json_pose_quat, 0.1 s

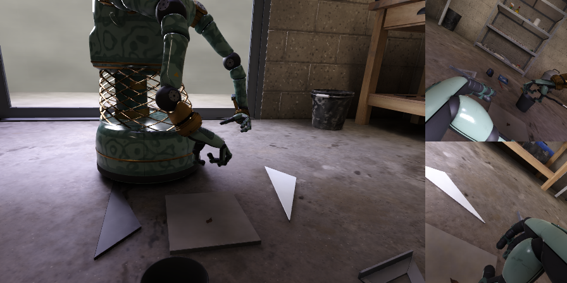R 416 -198 172, -9 15 -99, 87 50 0, 17, tips 14 18 90, 14 60 91, 5 36 62. L 306 112 206, -22 -96 -19, -97 22 -1, 81, tips 13 10 103, 18 -89 104, 3 -89 105. Camera 739 -711 419, -51 81 -29, 84 54 4
{"right": {"position": [0.416, -0.198, 0.172], "rotation": [0.075, -0.500, -0.861, -0.043], "gripper": 0.017, "thumb": [0.014, 0.018, 0.090], "index": [0.014, 0.060, 0.091], "middle": [0.005, 0.036, 0.062]}, "left": {"position": [0.306, 0.112, 0.206], "rotation": [0.495, 0.480, -0.605, 0.397], "gripper": 0.081, "thumb": [0.013, 0.010, 0.103], "index": [0.018, -0.089, 0.104], "middle": [0.003, -0.089, 0.105]}}

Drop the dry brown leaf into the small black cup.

{"right": {"position": [0.417, -0.198, 0.151], "gripper": 0.018}, "left": {"position": [0.306, 0.111, 0.185], "rotation": [0.494, 0.480, -0.606, 0.398]}}
